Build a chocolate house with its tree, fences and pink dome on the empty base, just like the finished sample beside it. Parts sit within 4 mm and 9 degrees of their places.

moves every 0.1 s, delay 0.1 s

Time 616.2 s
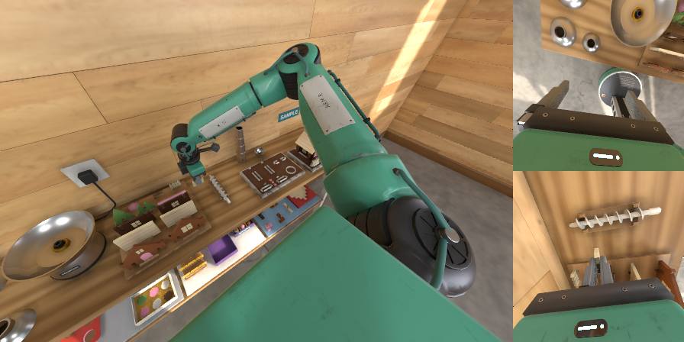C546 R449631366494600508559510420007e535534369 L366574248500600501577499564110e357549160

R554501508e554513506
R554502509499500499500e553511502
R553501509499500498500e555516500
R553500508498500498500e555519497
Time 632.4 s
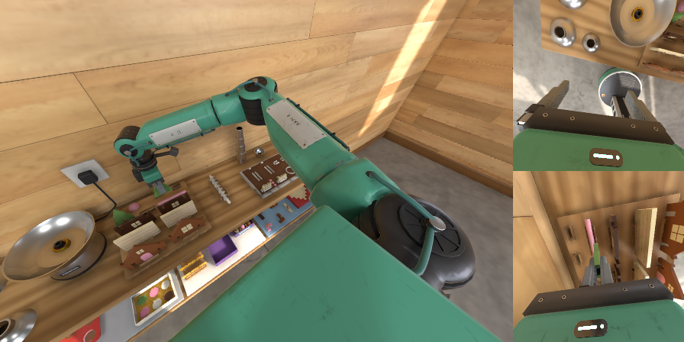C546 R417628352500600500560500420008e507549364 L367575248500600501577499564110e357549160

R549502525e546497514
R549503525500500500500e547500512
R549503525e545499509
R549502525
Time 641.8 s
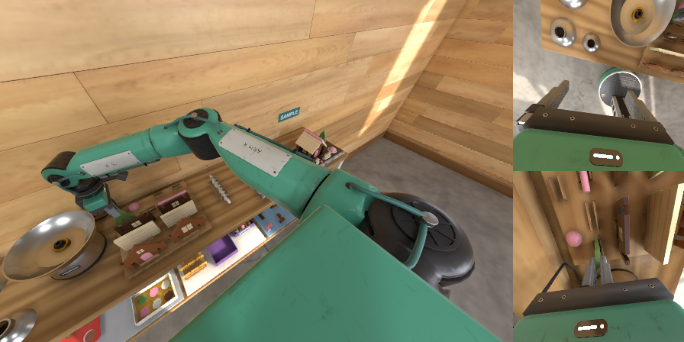C545 R381634330500600500560500420007e472559338 L367575248500600501577499564110e357549161

R515471507500496501500
R529470515500492501500
R542474522500488500500e534478531
R547481525500486500500
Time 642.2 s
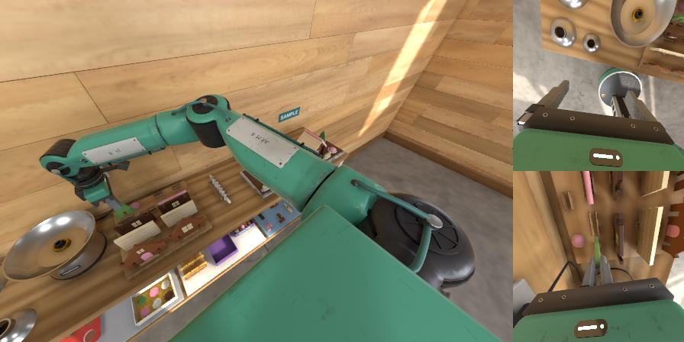C545 R387624333500600501565501424007e479552345 L367575248500600501577499564110e358549161

R549486526500486500500
R549490526500486500500
R550492526500486499500
R550494526500486499500
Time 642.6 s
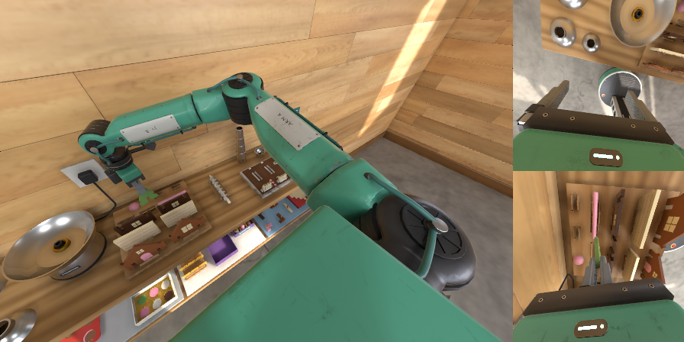C546 R407618344499600501579501439007e497545359 L367575248500600501577499564110e357549160

R551495526500485500500
R550496526500485500500
R550496527500486499500e548498514
R550497527500486499500e547498511
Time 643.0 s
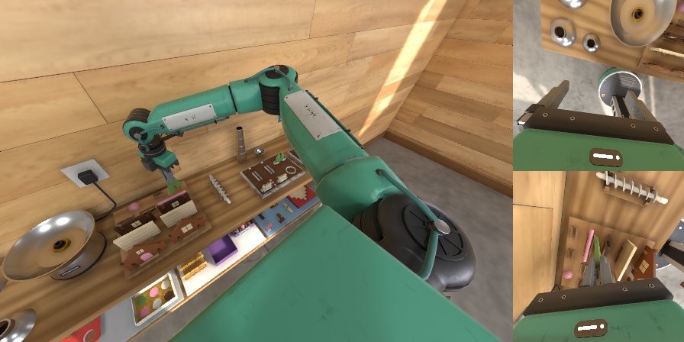C546 R427616355499600501590501457007e519544368 L367575248500600501577499564110e357549160

R549498526500486500500e547498508
R550499526500486500500
R550499526500486499500
R549498526500485499500
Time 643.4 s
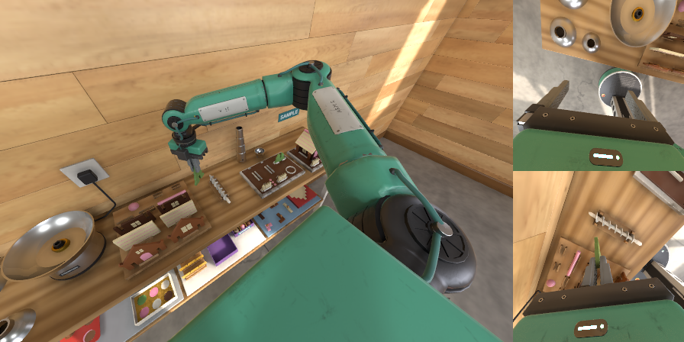C546 R448615366499600500597501477007e540543372 L366574248500600501577499564110e357549160

R549499526500485500500
R549499526500486500500
R550499526500486499500e545502494
R549499526500486499500
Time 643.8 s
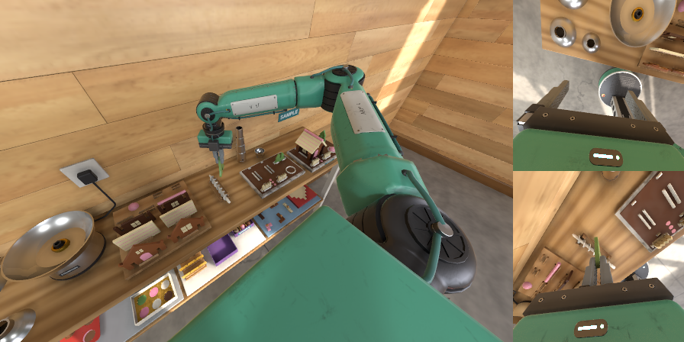C546 R471615379499600500600501501007e566545371 L366574248500600501577499564110e357549160

R549499525500486500500
R549499526500486500500
R549499526501486499500
R549499526501485499500e534504487
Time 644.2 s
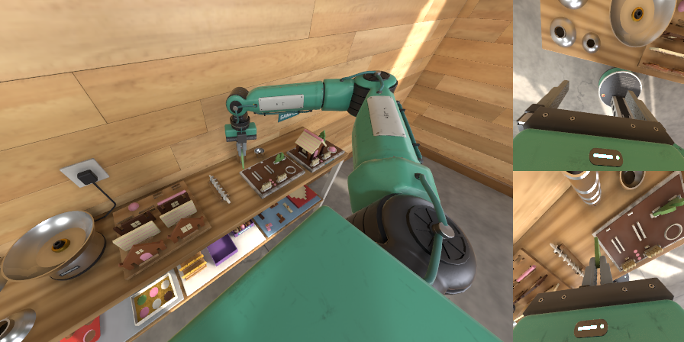C546 R492615390499600499598501522007e584549366 L366574248500600501577499564110e357549160

R549499526500485499500e533505486
R549500526500486500500e529505486
R549501526500486500500
R548501526501486500500
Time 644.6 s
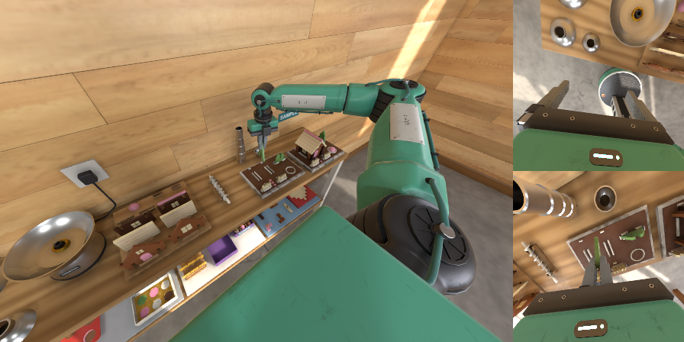C546 R513615401500600499591501542007e598551359 L366574248500600501577499564110e357549160

R543502523501487499500
R533503516500490499500
R520503509500494499500
R508501504
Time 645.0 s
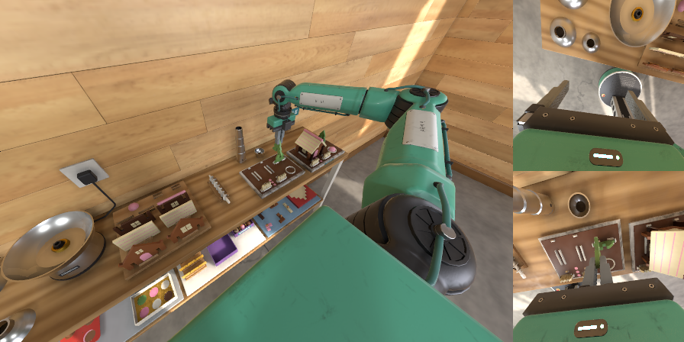C546 R529617410500600499582500557007e604553355 L366574248500600501577500564110e356549160

hold
hold
hold
R501503498
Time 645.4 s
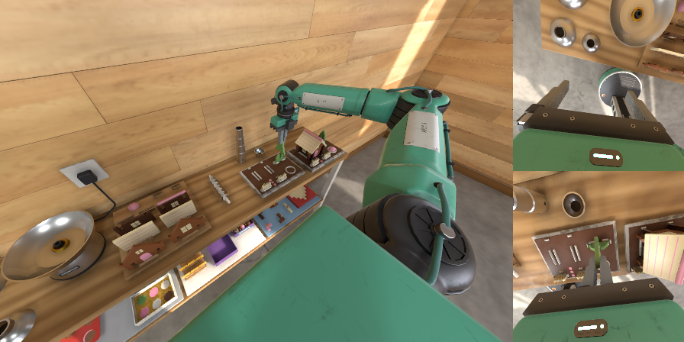C546 R530617411501600499582500557007e604553355 L366574248500600501577499564110e357549160

R502508498499500500500
R502510498
R501510499
R500513499
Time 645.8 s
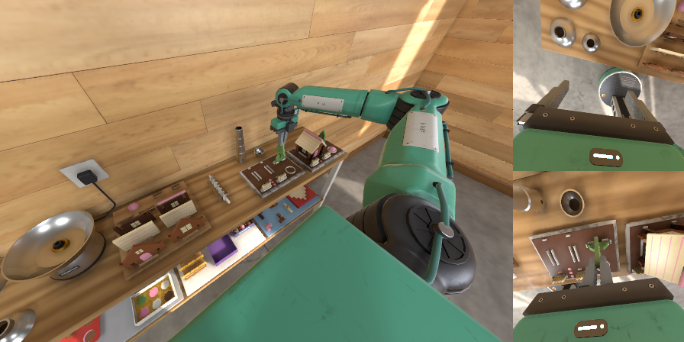C546 R531620410501600498582500557007e604554355 L366574248500600501577500564110e357549160

R500517499
R501518499
R501517499
R500513499
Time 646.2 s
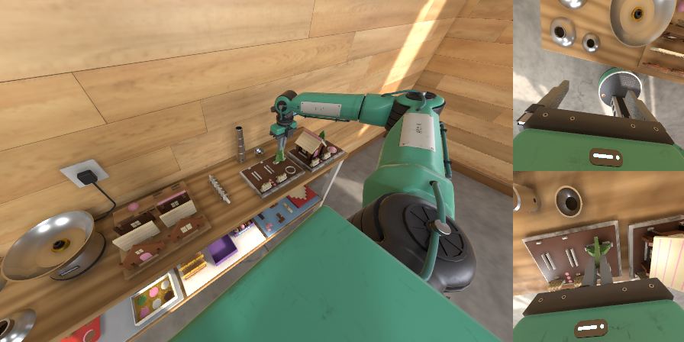C546 R531627410501600499582500557007e604555356 L366574248500600501577499564110e357549160

R500509498e495498503
R500505498
R500501499500500500513
hold
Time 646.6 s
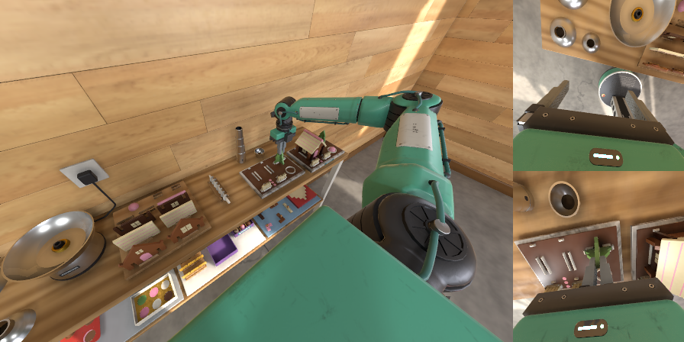C546 R531632410501600499582500557007e603556356 L366574248500600501577499564110e357549160

hold
hold
R500496499
R500485499
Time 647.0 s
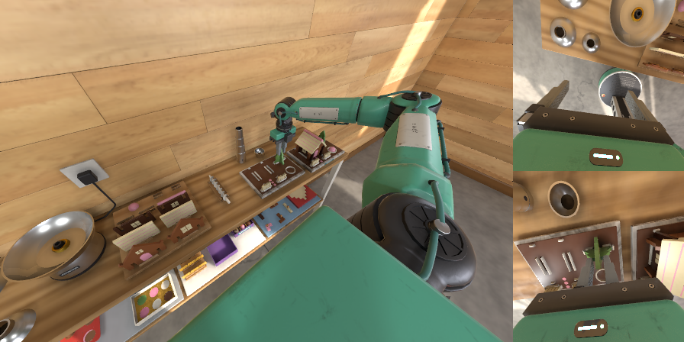C546 R531632410501600498582500557020e603556356 L366574248500600500577500564110e357549160

R498472499
R491462496501500501500
R481459491501500501530
R467469485502499501500
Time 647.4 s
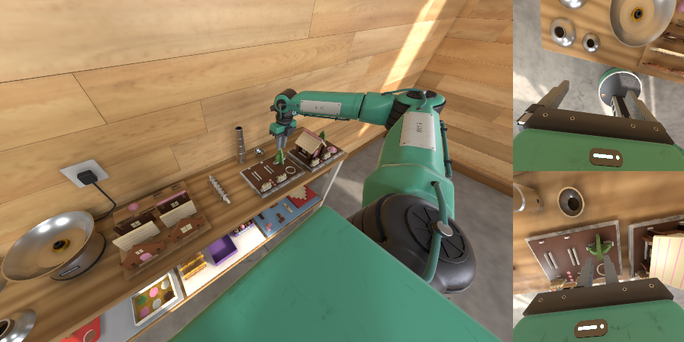C546 R529622410500600499582500557020e603554356 L366574248500600500577500564110e356549160

R455482480502499501500
R451495477502500501500e471489516
R449501476502500502500e469490516
R450505476502500502500
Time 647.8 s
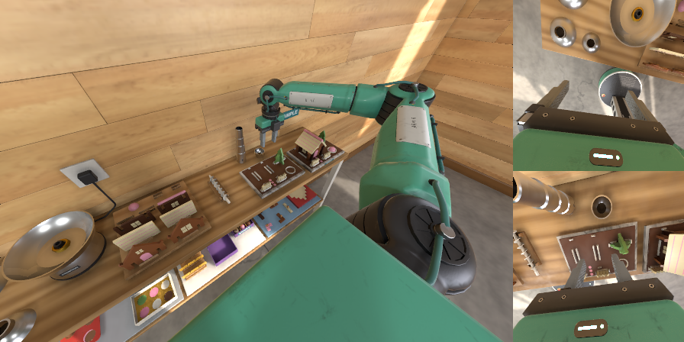C546 R512614402499600502582500558050e596550360 L366574248500600500577500564110e357549160

R450507476502500502500
R450508477502499502500
R450509476502499502500
R450509476502500502500e457498513
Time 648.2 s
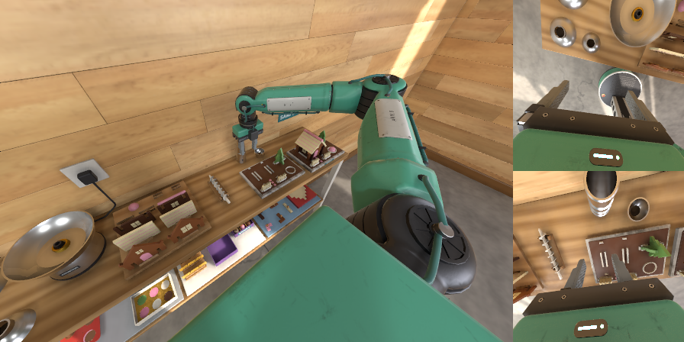C546 R490617393497600505581500558050e581549367 L366574248500600501577500564110e357549160

R451508477502500502500e455497511
R451508477502499502500e454498509
R451509476502499502500e453501507
R450508477502500503500e451503505
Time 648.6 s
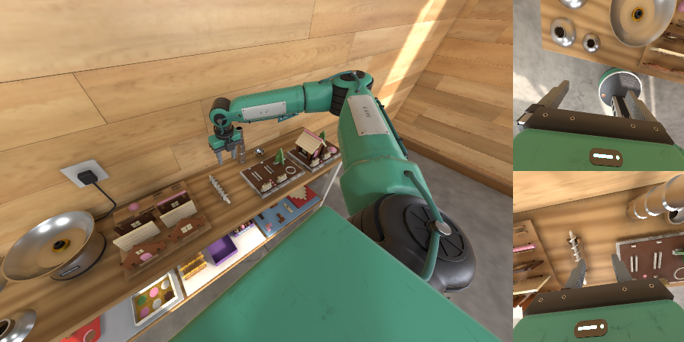C546 R466621382495599508581499559050e558548372 L366575248500600501577500564110e357549160

R450508477502500503500e452505503
R451509477502500502500e450504500
R451509477502500502500
R451508477502499502500
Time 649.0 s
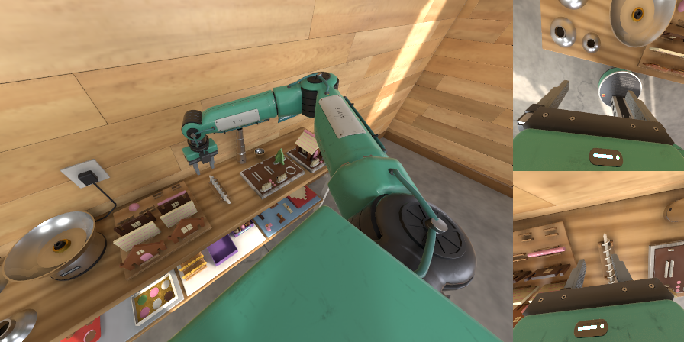C546 R445626373492599512581500559050e537550372 L366575248500600501577499564110e357550160

R450507477502499502500
R451508477503500502500
R451509478503500502500
R451509477502500502500
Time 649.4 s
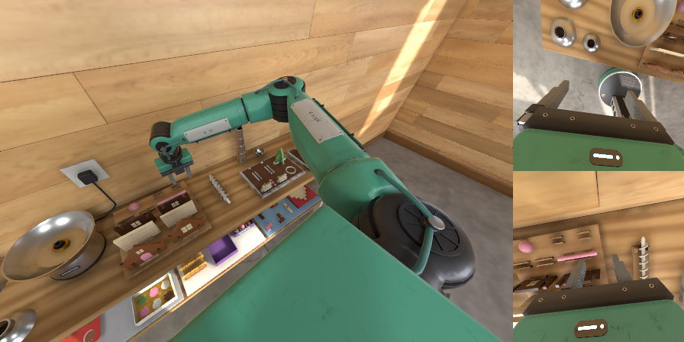C546 R426629364490598515581499559050e520552369 L366575248500600501577499564110e357549160

R452508478502500503500e451506480
R452508478502499503500e451508477
R451508478502499502500
R451510477502500502500
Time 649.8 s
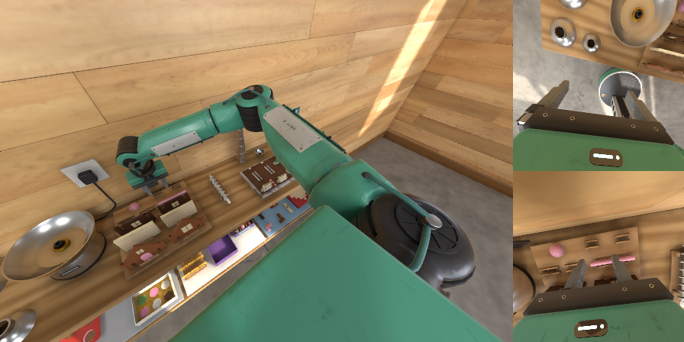C546 R404633355487598517580500559050e500555361 L367575248500600501577499564110e357549160

R454511479503500502500
R464512483
R475510488502499502500
R488506495
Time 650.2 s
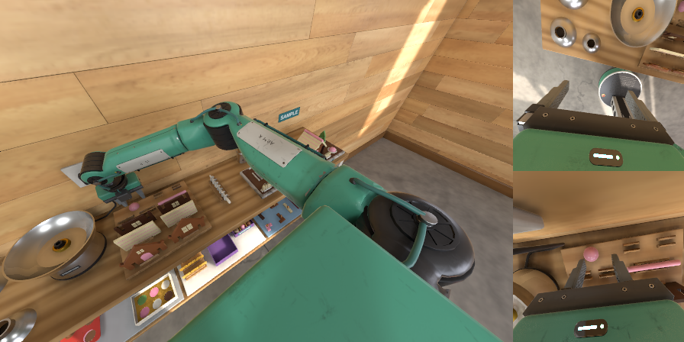C545 R385638346486597520580499560050e482561348 L367575248500600501577499564110e358549160

R498501499500500501500
hold
R502498500
hold
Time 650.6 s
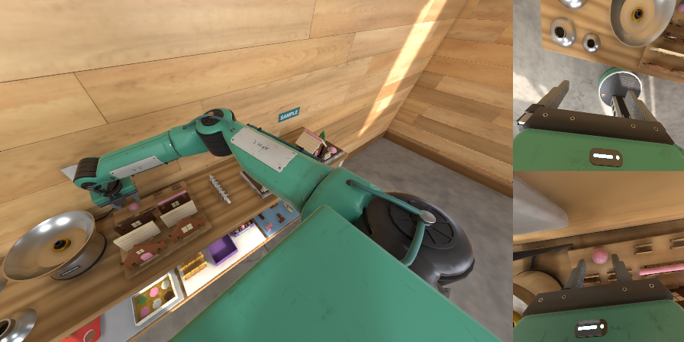C545 R381640345485597521580500560050e479562346 L367575248500600501577499564110e357549160

hold
R502499500
R502499501
hold
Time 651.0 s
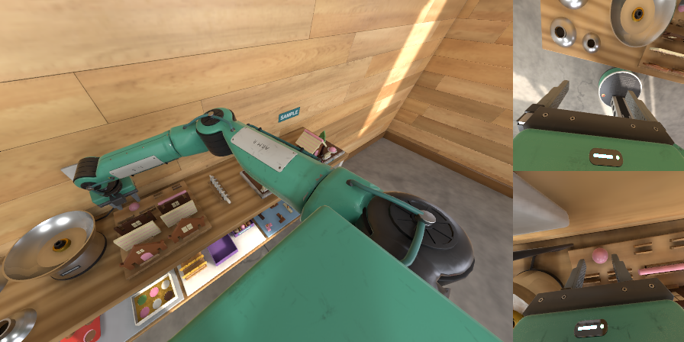C545 R381640345485597521580500560050e479562346 L367575248500600501577499564110e357549160

hold
R502499500
hold
R502503500
R501510502
R500515503501500499500
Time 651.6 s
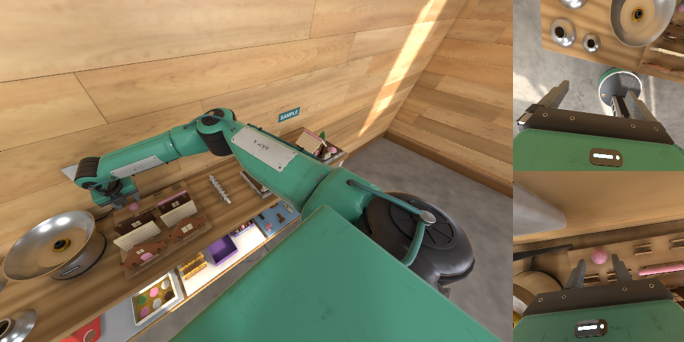C545 R382641345485597521580500560050e479564346 L367575248500600501577499564110e357549160

R500515503
R500510501500500500500
R501504501
R501500500
